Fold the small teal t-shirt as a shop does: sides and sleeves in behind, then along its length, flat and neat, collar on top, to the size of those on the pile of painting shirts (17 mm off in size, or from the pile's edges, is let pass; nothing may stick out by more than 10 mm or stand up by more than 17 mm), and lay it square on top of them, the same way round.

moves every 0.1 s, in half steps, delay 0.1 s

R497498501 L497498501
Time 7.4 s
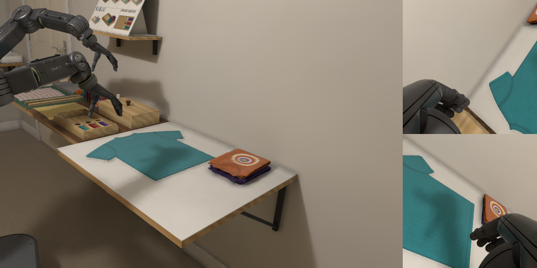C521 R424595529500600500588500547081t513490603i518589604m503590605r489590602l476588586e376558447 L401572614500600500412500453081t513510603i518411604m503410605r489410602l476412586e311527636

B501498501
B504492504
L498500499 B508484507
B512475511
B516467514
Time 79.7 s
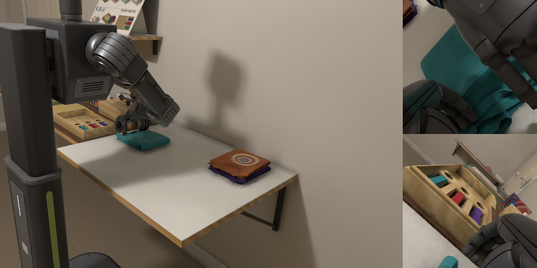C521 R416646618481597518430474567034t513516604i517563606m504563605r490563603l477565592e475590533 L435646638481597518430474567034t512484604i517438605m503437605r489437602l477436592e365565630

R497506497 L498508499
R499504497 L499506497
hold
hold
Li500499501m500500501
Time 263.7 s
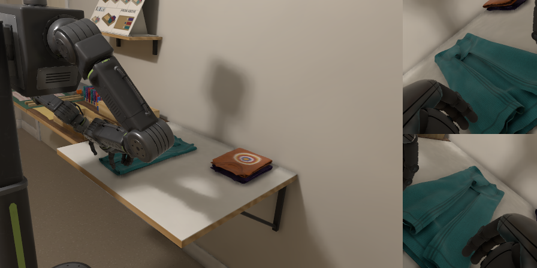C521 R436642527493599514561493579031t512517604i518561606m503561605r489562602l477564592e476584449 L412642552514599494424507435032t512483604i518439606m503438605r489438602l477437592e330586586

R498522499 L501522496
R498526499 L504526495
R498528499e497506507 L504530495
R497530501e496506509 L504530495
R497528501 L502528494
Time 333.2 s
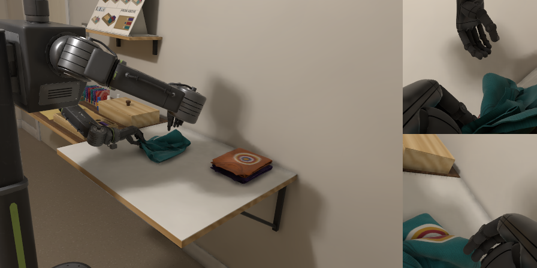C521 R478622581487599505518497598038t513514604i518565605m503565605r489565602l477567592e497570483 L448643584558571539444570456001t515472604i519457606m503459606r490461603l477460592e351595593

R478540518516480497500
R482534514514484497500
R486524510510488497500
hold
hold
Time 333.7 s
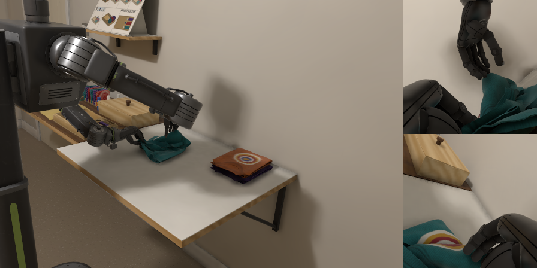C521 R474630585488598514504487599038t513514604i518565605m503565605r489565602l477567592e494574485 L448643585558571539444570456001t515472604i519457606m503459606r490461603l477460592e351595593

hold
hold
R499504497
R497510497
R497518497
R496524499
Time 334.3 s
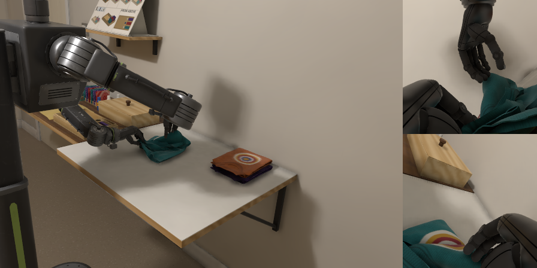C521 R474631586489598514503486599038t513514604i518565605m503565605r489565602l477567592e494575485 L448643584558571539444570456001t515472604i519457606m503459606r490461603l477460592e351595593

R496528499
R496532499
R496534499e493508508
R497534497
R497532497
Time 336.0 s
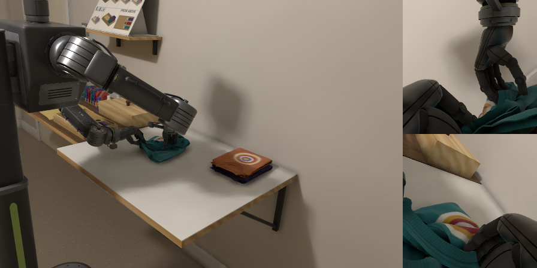C521 R473644585489598514503486599036t513515604i518563605m503564605r489564602l477565592e490579487 L448643585558571539444570456001t515472604i519457606m503459606r490461603l477460592e351595593

Rt500504500i500495500m500495500r500495500l500495500
Rt500503500i500495500m500495500r500495500l500495500
Rt500503500i500495500m500495500r500495500l500495500
Rt500504500i500495500m500495500r500495500l500495500
Rt500504500i500495500m500494500r500495500l500495500
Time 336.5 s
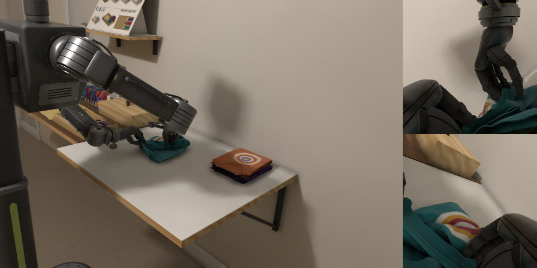C521 R473644585489598514503486599021t513521604i518555605m503555605r489555602l477557592e490579487 L448643585558571539444570456001t515472604i519457606m503459606r490461603l477460592e351595593

Rt500504500i500495500m500494500r500495500l500495500
Rt500504500i500495500m500494500r500495500l500495500
Rt500504500i500495500m500494500r500495500l500495500
Rt500504500i500494500m500494500r500495500l500495500
Rt500504500i500494500m500494500r500495500l500495500
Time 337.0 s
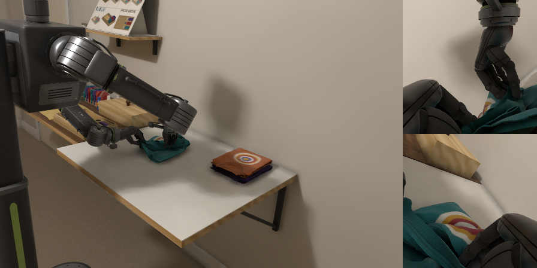C521 R473644585489598514503486599007t513527604i518547606m503546606r489547602l477549592e490579487 L448643585558571539444570456001t515472604i519457606m503459606r490461603l477460592e351595593

Rt500505500i500494499m500494499r500494500l500495500
Rt500505500i500494498m500495499r500494500l500494500
Rt500507499
Rt500505499i500498499m501498499
Rt501519493i499490496m501494497
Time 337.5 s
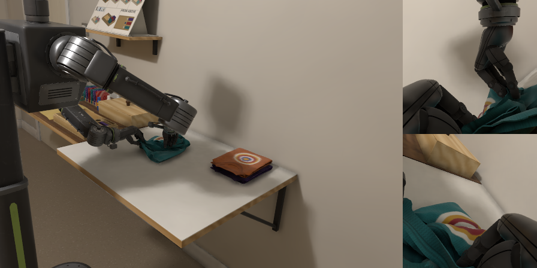C521 R473644585489598514503486599000t513530605i518542605m503540606r489539603l476541592e490579487 L448643585558571539444570456001t515472604i519457606m503459606r490461603l477460592e351595593

Rt504533483i497482491m501490494
Rt506541473i496477487m502487492
hold
Ri496477487m501487492
hold
hold
Ri496476486
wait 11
R495490496500502500500
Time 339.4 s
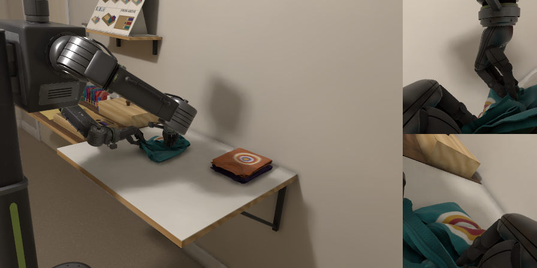C521 R473644585489598514503486599000t513534604i519542606m503540606r489538602l476540592e490579487 L448643585558571539444570456001t515472604i519457606m503459606r490461603l477460592e351595593

R494482493502506501500
R493474491502510501500
R492468488502512501500
R490466486503516499500
R491464484503518499500
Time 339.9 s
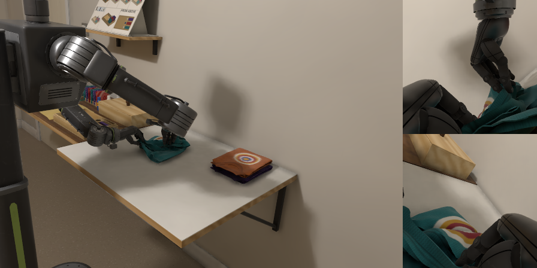C521 R473640584489598515508485599000t513534604i519542606m503540606r489538602l476540592e490580484 L448643584558571539444570456001t515472604i519457606m503459606r490461603l477460592e351595593

R487464482504518500500
R486464480504520500500
R483470477503522499500
R482474474503524499500
R480480473505526498500
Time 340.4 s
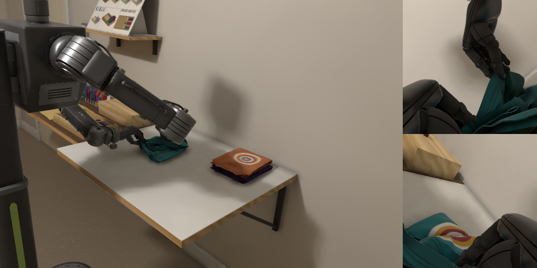C521 R470634581492598519521483596000t513534604i519542606m503540606r489538602l476540592e490583479 L448643584558571539444570456001t515472604i519457606m503459606r489461603l477460592e351595593

R480488469505526498500
R479496466505528498500
R477502464505528498500
R477508464505528498500t506537475
R477514464506528496500
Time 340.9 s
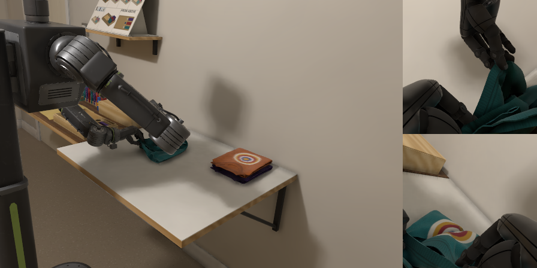C521 R467632575497597523537480591000t513534604i519542606m503540606r489538602l476540592e486589473 L448643584558571539444570456001t515472604i519457606m503459606r489461603l477460592e351595593

R480518463503526497500e472530477
R480522463503524497500e475526476
R482522463503520497500
R486522465503518497500
R487522467503516497500
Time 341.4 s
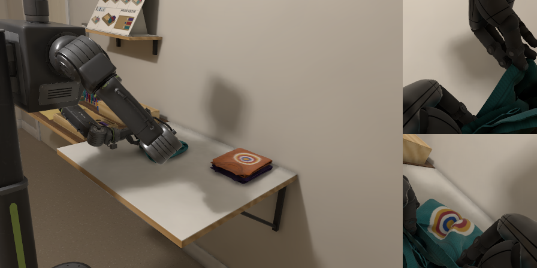C521 R463636568503597526551477583000t513535604i519542606m503540606r489538602l476540592e481595468 L448643584558571539444570456001t515472604i519457606m503459606r489461603l477460592e351595593

R489520468503514497500
R492520471503512497500
R492516476501510496500
R496512483501508498500
R495506490
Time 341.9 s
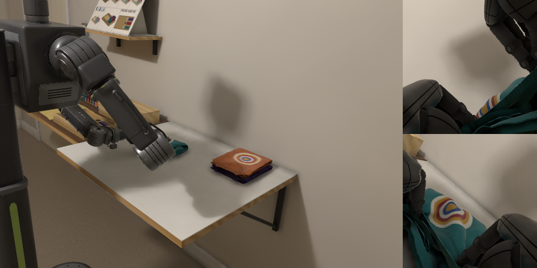C521 R462640563507596527558474577000t513535604i519542606m503540606r489538602l476540592e476598463 L448643584558571539444570456001t515472604i519457606m503459606r489461603l477460592e351595593

hold
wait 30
Lt504461477
L498502499t503464481i496522488m501510493r500499500l499498500
L497504497t500482493i499504498m500497498r500494500l498490501e493510491
L495506496t498504500i499488500m500486499r499482500l499482501e489514485
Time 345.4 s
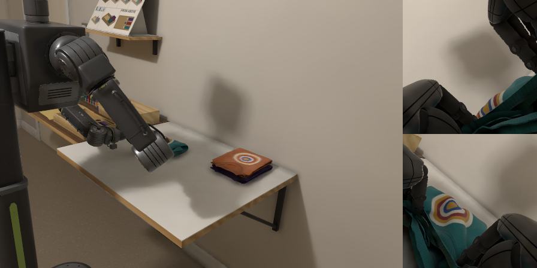C521 R461641562507596527559474577000t513535604i519542606m503540606r489538602l476540592e475599463 L448643584558571539444570456002t515472604i519456606m504458607r489459603l476459592e351595593

L496508494t498511500i499484499m500484499r500482499l501481500e487514482
L495508496t498514501i499484499m500485499r501485499l502488499e492510486
L496508494i499490499m500492499r501493499l501494499
Lt500503500i500497500m500498500l501497499
hold
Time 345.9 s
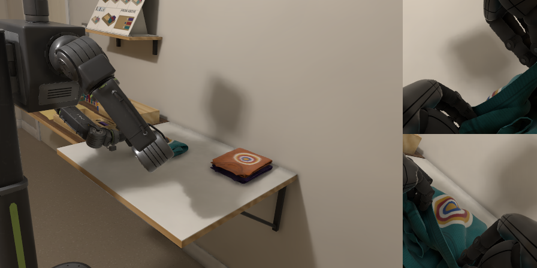C521 R461641562507596527559474577000t513535604i519542606m503540606r489538602l476540592e475599463 L447645584558571540444570456032t513483605i517438605m503439605r490439602l476438592e349597590

Lt500499500i500501500
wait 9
L491500495
L485498488
L478498483499500502500
L475494480499500504500
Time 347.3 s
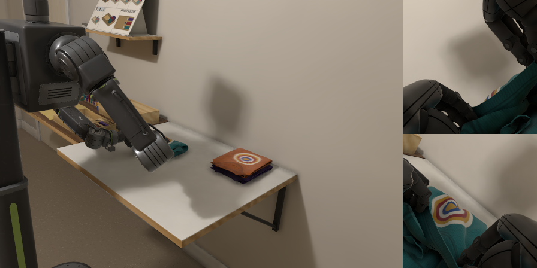C521 R461641562507596527559474577000t513535604i519542606m503540606r489538602l476540592e476599463 L446645583558571539444570456031t513482605i517439605m503439605r490438602l477437591e348598590

L472494479497500503500e485496505
L470490478494500504500e486490510
L469486480493500508500e484488513
L470480482490500509500e481484516
L473472488487500512500
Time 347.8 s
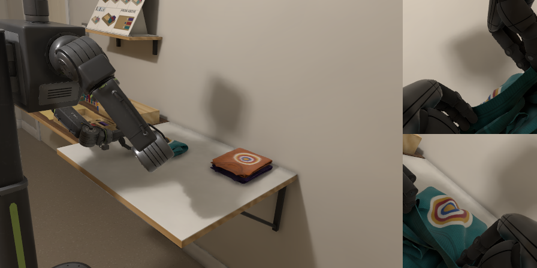C521 R461641562507596527559474577000t513535604i519542606m503540606r489538602l476540592e476599463 L440644579555575537441567454031t513482605i517439605m503439605r490438602l477437591e345596591

L476466495484500515500
L480460503480500520500
L484452509476500523500
L488446515476500525500
Ri496476487 L493444519473502526500
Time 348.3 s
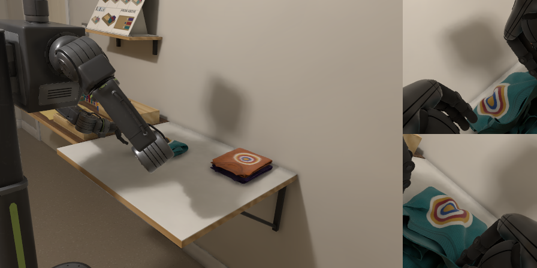C521 R461641562507596527559474577000t513535604i519542606m503540606r489538602l476540592e476599463 L436637579546585527434553446030t513482605i517439605m503439605r490438602l477437591e341592595

L495442524473502526500
Rt506537475m502487492 L498442527473502526500e505442544
Rt506538475i496476486 L501444530473500526500e510440542
L504448534473500526500
L506452534474500524500
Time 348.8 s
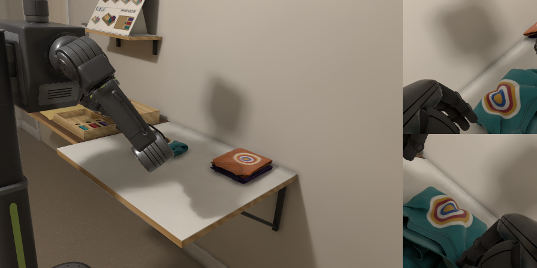C521 R461641562507596527559474577000t513535604i518542606m503540606r489538602l476540592e476599463 L435627584530595511427530439030t513482605i517439605m503439605r490438602l477437591e340582603

L508454535476500523500
L510458536477500521500
L512462537479500522500
L514466537479500522500
L516468536480500520500
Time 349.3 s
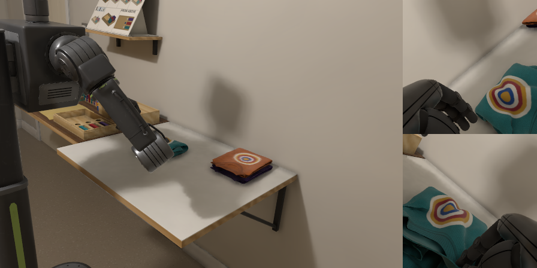C521 R461641562507596527559474577000t513535604i519542606m503540606r489538602l476540592e476599463 L436619590515599495424509436030t513482605i517439605m503439605r490438602l477437591e343572609

L517470534480500518500
L517474534480500518500
L518478532481500516500
L518482532483500517500
L517484528484500515500
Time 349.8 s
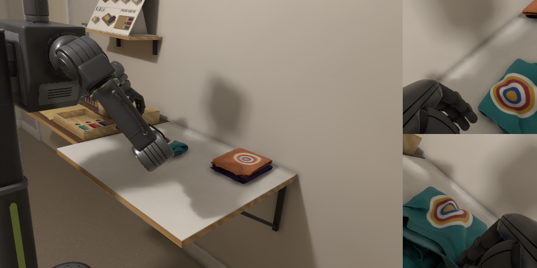C521 R461641562507596527559474577000t513535604i519542606m503540606r489538602l476540592e475599463 L439614597502598482424490436030t513482605i517439605m503439605r490438602l477437591e347566612

L515484527486500514500e529478509
L513486522487500512500
L512488519489500511500
hold
hold
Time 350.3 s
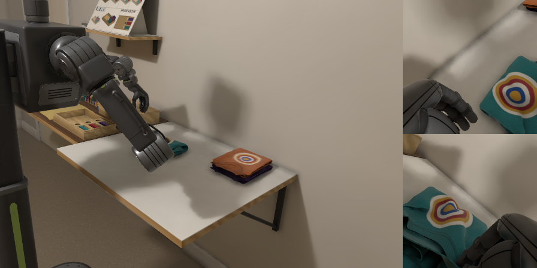C521 R461641562507596527559474577000t513535604i519542606m503540606r489538602l476540592e476599463 L442612602493596473426477437030t513482605i517439605m503439605r490438602l477437591e352562613

hold
hold
hold
L495502490503500497500t500506500i500494500m500494500r500495500l500495500
L492506482507500492500t500511500i500489500m500488500r500489500l500489500
L486512474513500488500t500516500i500484500m500484500r500485500l500487500
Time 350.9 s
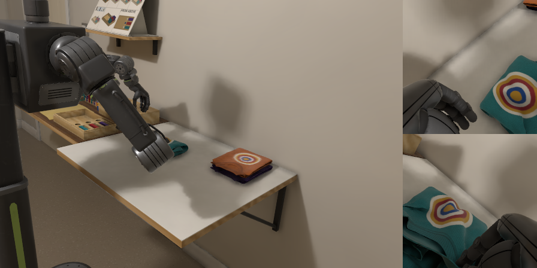C521 R461641562507596527559474577000t513535604i519542606m503540606r489538602l476540592e476599463 L442612602493596473426477437037t513485605i517436605m503436605r490436602l477434592e353562614

L482514468514500486500t500515500i500486500m500486500r500486500l500489498
L479518464517500483500
L481520461518500481500l500496499
L480524456520500480500t500501500
L480524456520500480500l500499499
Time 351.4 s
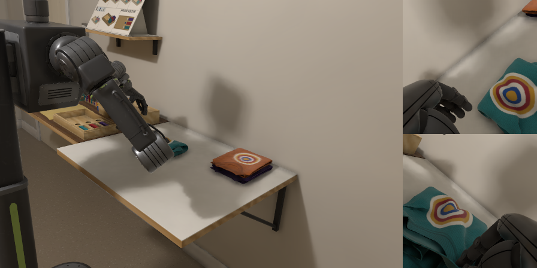C521 R461641562507596527559474577000t513535604i519542606m503540606r489538602l476540592e476599463 L440615596503599483424491436070t513502605i518420605m503420605r490420602l477419589e348565612

L483526455523500479500
L483530455524500477500
L486534456524500475500
L488536457524500475500
L494538459524500475500e493548474
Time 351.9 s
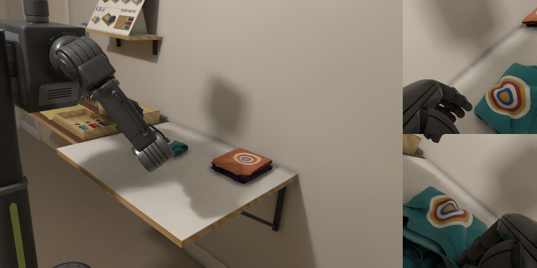C521 R461641562507596527559474577000t513535604i519542606m503540606r489538602l476540592e476599463 L437621589518598499424513436070t513502605i518420605m503420605r490419602l477422590e344572609

L498540461527500474500e496548471
L501542464527502474500
L503544465527502474500
L506544468524500475500
L507544471524500475500
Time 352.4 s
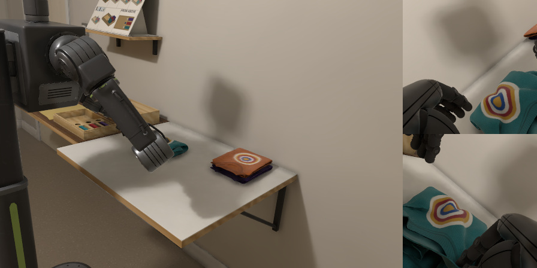C521 R461641562507596527559474577000t513535604i519542606m503540606r489538602l476540592e476599463 L437629582534593515428536440070t513502605i518420605m503420605r490419602l477422590e343582603

L508544473524500477500
L509542476523500479500
L508540478520500480500e501548458
L510536480520500482500e500546455
L509532482517500483500e497542456
